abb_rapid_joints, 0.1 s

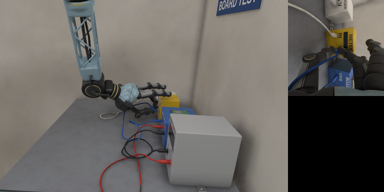R joints 20 78 26 93 8 -56 -16, 952 -35 59, 90 -15 -42, 36 -31 88, 2, tips 0 -14 175, 30 95 176, 0 11 177, -30 95 176. Torso joints 686. Camera 413 -744 378, 55 79 -29, 83 -55 7
MoveAbsJ [19.9,77.6,26.4,93.0,8.4,-55.5,-15.5], vmax, fine, tool0;
g_MoveTo 2.3;
Set_thumb [0.0,-14.2,175.2];
Set_index [30.3,95.2,175.7];
Set_middle [0.0,11.4,176.9];
Set_ring [-30.3,95.2,175.9];
Set_torso [686.0];

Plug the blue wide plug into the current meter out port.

MoveAbsJ [19.9,77.8,26.4,92.6,8.3,-55.3,-15.5], vmax, fine, tool0;
g_MoveTo 0.0;
Set_thumb [0.0,-0.8,169.1];
Set_middle [0.0,-9.4,167.3];
Set_ring [-30.3,94.9,176.1];
